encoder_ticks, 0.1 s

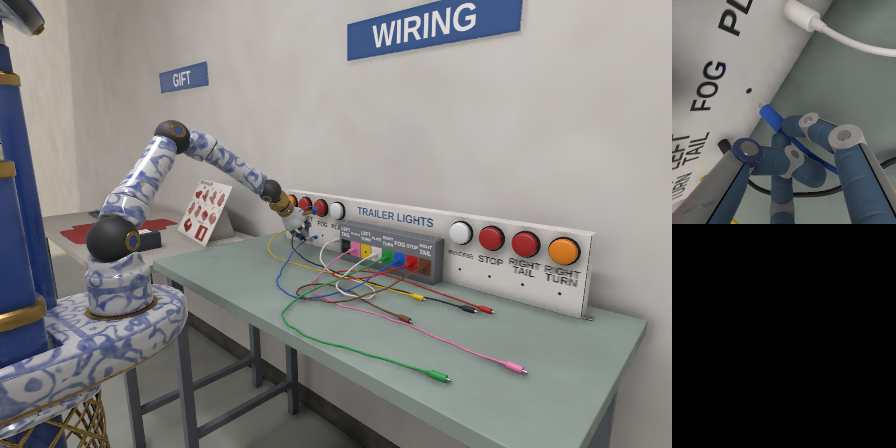R joints -27 41 -41 99 84 20 113, 707 -38 56, 67 -5 -74, -74 7 -67, 13, tips 0 26 111, 9 2 144, -8 2 144. Torso joints 500. Base. Camera -343 -999 426, 76 61 -22, 62 -78 -1
1744,2517,1579,3174,3002,2280,3339,13,0,26,111,9,2,144,-8,2,144,500,0,0,2048

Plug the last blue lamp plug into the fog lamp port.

1745,2532,1580,3153,3008,2267,3356,12,0,26,111,-8,1,135,9,0,135,500,0,0,2048
